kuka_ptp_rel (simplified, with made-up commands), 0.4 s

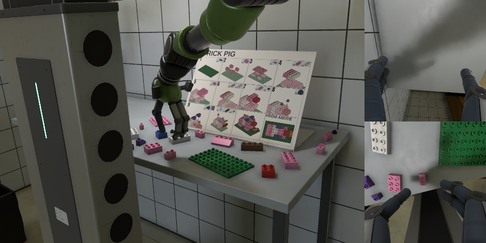R joints -61 -33 104 21 -36 148, 163 -28 826, 0 -1 -100, -18 -98 1, 52, tips 0 -35 146, 12 34 146, -12 34 146. L joints 41 32 53 -28 -115 -46, 441 592 944, 0 0 -100, -100 0 0, 126, tips 0 75 145, 12 -74 147, -12 -74 147. Torso joints 786. Base. Camera -495 -613 1138, 74 60 -31, 62 -78 -6

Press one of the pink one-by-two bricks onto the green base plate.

R: PTP_REL {A1 -0.25, A2 -0.24, A3 0.13, A4 -0.18, A5 0.29, A6 0.27}
L: PTP_REL {A1 0.02, A2 -0.52, A3 1.11, A4 -0.11, A5 -0.42, A6 -0.26}
SET_base({forward 0.5, left 0.5, turn_left 0.01})
